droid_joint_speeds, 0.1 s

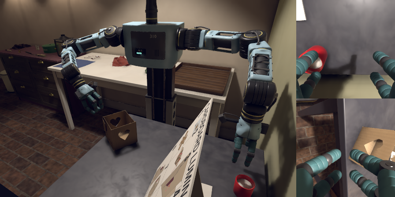R joints 51 70 -68 117 99 -54 -48, 417 -156 101, 8 60 -80, 10 79 60, 12, tips 19 -14 131, 19 14 131, -19 14 131, -19 -14 131. L joints 103 69 -118 75 99 -76 0, 489 494 110, -1 0 -100, -100 7 1, 80, tips 18 48 131, 19 -48 131, -19 -48 131, -19 48 131. Torso joints 858. Base. Camera 1026 388 567, -81 -35 -47, -38 92 -3

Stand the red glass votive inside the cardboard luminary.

[0.00, 0.01, 0.00, 0.00, 0.01, 0.00, -0.01, 0.89, 0.000, 0.000, 0.000, 0.000, 0.000, 0.000, 0.000, 0.000, 0.000, 0.000, 0.000, 0.000, 0.00, 0.00, 0.00, 0.01, 0.00, 0.00, 0.01, 0.29, 0.000, 0.000, 0.000, 0.000, 0.000, 0.000, 0.000, 0.000, 0.000, 0.000, 0.000, 0.000, 0.000, 0.012, 0.107, -0.22]
